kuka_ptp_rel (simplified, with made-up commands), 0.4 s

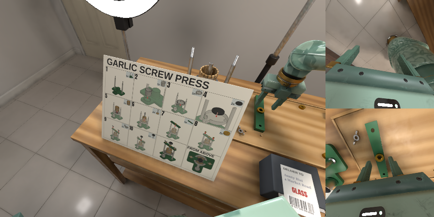R joints -44 103 33 97 118 -80 73, 435 -500 868, 0 0 -100, -58 -81 0, 48. L joints -35 32 7 125 56 -95 41, 192 362 656, 0 0 -100, 0 -100 0, 110. Torso joints 274. Base. Camera 166 -18 1303, 61 -14 -78, -23 -97 0

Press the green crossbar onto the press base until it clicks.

R: PTP_REL {A1 -6.56, A2 3.03, A3 -0.86, A4 -2.37, A5 -2.11, A6 9.09, A7 -2.99}
